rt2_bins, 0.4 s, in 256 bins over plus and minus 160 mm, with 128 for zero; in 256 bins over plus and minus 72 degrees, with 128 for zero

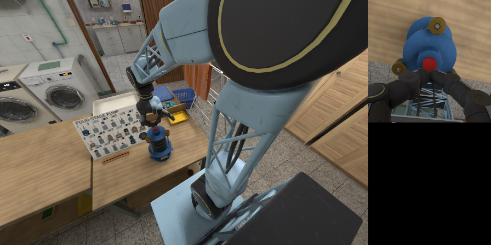R 487 70 1129, -1 0 -100, 8 -100 0, 0, tips 0 -12 173, 30 107 170, 0 8 175, -30 107 170. Base. Camera 8 163 1631, 58 -35 -73, -51 -86 0

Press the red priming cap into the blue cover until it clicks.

0 128 128 133 128 128 128 195 128 120 129 128 134 123 128 140 130 128 131 126 128 128 128
